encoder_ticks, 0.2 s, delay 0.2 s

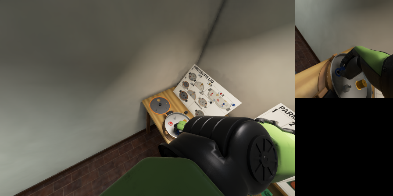R joints -55 49 98 5 37, 192 -372 79, 13 3 -99, 96 26 13, 11, tips 14 33 124, 24 59 125, 6 59 125, -10 43 56. Torso joints 937. Base. Head -37 54. Camera 108 -45 842, 46 -35 -81, -61 -80 0
1417,2608,3165,2110,2471,11,14,33,124,24,59,125,6,59,125,-10,43,56,937,0,0,2048,1624,2667

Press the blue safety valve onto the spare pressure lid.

1434,2579,3151,2101,2465,0,15,45,120,23,52,123,6,54,124,-10,43,56,937,0,0,2048,1625,2667
